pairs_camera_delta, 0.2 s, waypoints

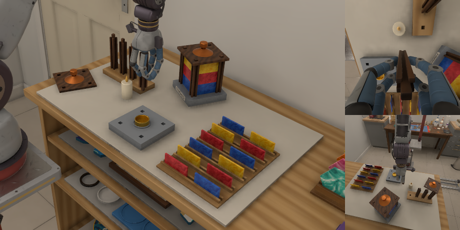R -78 -130 1284, -5 82 57, 68 -39 62, 13, tips 19 -13 146, 18 17 146, -18 3 146, -18 -7 146. Camera 1624, 5 -82 -57

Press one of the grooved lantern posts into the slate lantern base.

position x=+2 y=+29 z=-46 rotation rx=-0.3 ry=+0.0 rz=+0.1 grip=-13 thumb thumb_x=+0 thumb_y=+13 thumb_z=-6 index index_x=+0 index_y=-19 index_z=-8 middle middle_x=+0 middle_y=-20 middle_z=-11 ring ring_x=+0 ring_y=+19 ring_z=-10
